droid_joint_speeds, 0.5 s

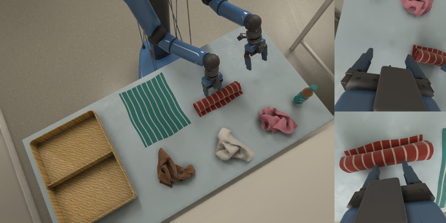R joints -25 19 87 -7 -92 24, 565 -18 65, 27 0 -96, 0 -100 0, 66. L joints 6 2 112 3 -81 0, 554 252 106, 55 0 -84, 7 -100 5, 94. Torso joints 694. Base. Camera 934 -429 1318, -29 11 -95, 48 88 -4

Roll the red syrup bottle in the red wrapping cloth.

[0.02, 0.04, -0.09, 0.00, 0.05, -0.01, 0.30, 0.00, 0.00, -0.01, 0.00, 0.00, 0.00, 0.00, 0.000, 0.000, 0.000, 0.000]
